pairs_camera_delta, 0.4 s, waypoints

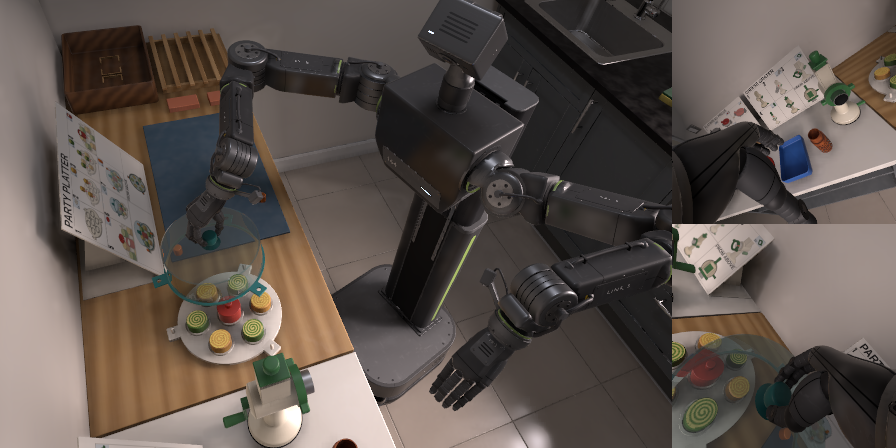R -282 28 1070, -7 62 78, -77 47 -44, 24, tips 12 20 104, 21 57 105, 5 57 105, -9 35 47, -18 36 42. L 198 245 787, -8 62 78, 78 -45 43, 81, tips 13 10 103, 18 -89 104, 3 -90 105, -11 -90 102, -24 -88 86. Base. Camera 1062, 8 -62 -78

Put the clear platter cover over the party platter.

R: position x=+39 y=+82 z=-46 rotation rx=-0.4 ry=+2.0 rz=+2.7 grip=-15 thumb thumb_x=+2 thumb_y=+20 thumb_z=-6 index index_x=-2 index_y=-10 index_z=-3 middle middle_x=+0 middle_y=-8 middle_z=-3 ring ring_x=+0 ring_y=+0 ring_z=+0 little little_x=+0 little_y=+0 little_z=+0 | L: position x=+1 y=+1 z=+0 rotation rx=+0.0 ry=+0.0 rz=+0.1 | base forward=+0 left=+0 turn_left=+0.0
